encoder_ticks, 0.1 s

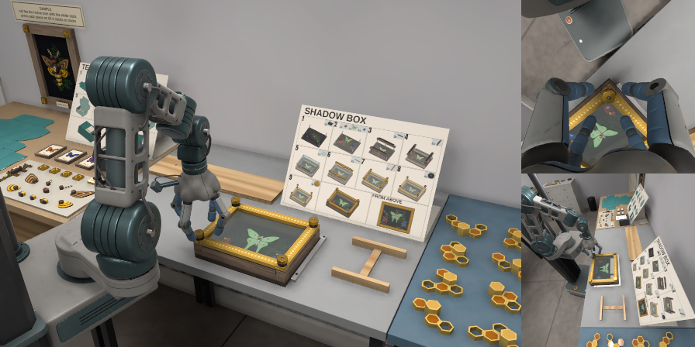R joints 91 -115 9 128 1 43 6, 330 -49 94, 0 -1 -100, 95 30 0, 71, tips 0 -45 157, 44 0 158, 0 45 158, -44 0 158. Torso joints 575. Base. Camera -345 -940 846, 62 62 -48, 69 -72 -4
3086,740,2151,3503,2057,2541,2112,71,0,-45,157,44,0,158,0,45,158,-44,0,158,575,0,0,2048

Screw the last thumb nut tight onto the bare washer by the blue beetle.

3053,850,2173,3445,2053,2578,1889,71,0,-44,157,44,0,158,0,45,158,-44,0,158,575,0,0,2048
